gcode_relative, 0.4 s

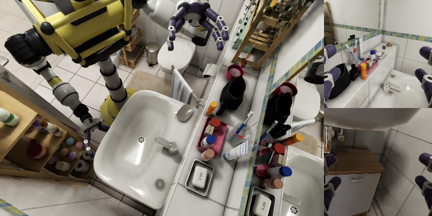R 469 -355 673, 100 0 -7, 2 -96 27, 187, tips 29 -107 235, 29 106 235, -29 106 235, -29 -106 235. L 619 233 1386, 79 -60 -8, -60 -80 3, 188, tips 29 107 235, 29 -107 235, -29 -107 235, -29 107 235. Camera 949 -242 1902, -33 29 -90, 64 77 1

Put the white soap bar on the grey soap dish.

T1 G91 G1 X0.0 Y0.0 Z0.0 A0.0 B0.0 C0.0 S164.2
T1 M100 (thumb) 0.0 7.6 0.2
T1 M100 (index) 0.0 -14.0 0.3
T1 M100 (middle) 0.0 -14.0 0.3
T1 M100 (ring) 0.0 14.0 0.3
T2 G91 G1 X43.6 Y-40.3 Z-1.7 A4.9 B5.7 C-1.5 S165.2
T2 M100 (thumb) 0.0 -7.2 0.3
T2 M100 (index) 0.0 13.9 0.4
T2 M100 (middle) 0.0 13.9 0.4
T2 M100 (ring) 0.0 -13.9 0.4
